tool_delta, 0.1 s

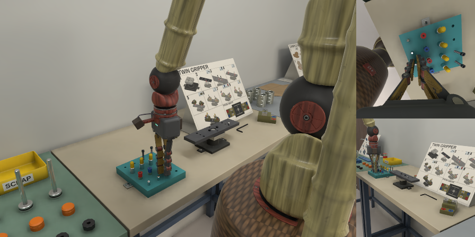R -34 453 703, 0 100 0, -47 0 88, 7. Camera 504, 0 38 93, 100 -1 0

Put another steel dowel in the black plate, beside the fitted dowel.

R489505474500500500493
